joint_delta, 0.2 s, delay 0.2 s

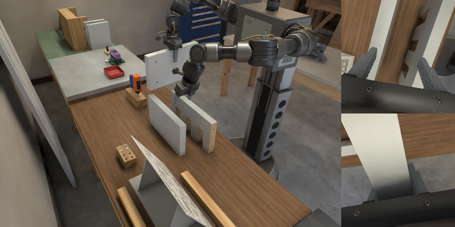R joints 119 14 -115 89 -73 29 150, 557 -145 382, -1 0 -100, 21 -98 0, 35. L joints 100 22 -107 78 -60 19 73, 628 124 283, 7 -33 -94, -98 -21 0, 75. Torso joints 807. Base. Camera 1088 1026 937, -32 -74 -59, -91 41 -1

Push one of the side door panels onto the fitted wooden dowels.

R502497499494497503500465 L498498498495501501497500 B417503461
